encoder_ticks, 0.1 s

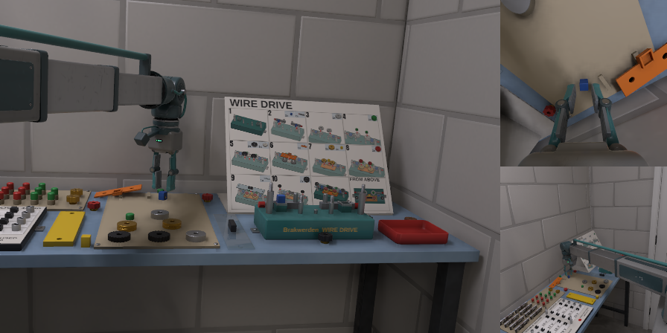R joints 24 88 197 201 0 -88 11, 832 -351 41, 0 0 -100, 58 82 0, 27. Torso joints 679. Base. Camera -416 -306 331, 96 -20 -19, -19 -98 6
2324,3046,197,201,2050,1050,2173,27,679,0,0,2048

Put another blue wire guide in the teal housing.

2324,3035,198,201,2050,1061,2173,27,679,0,0,2048
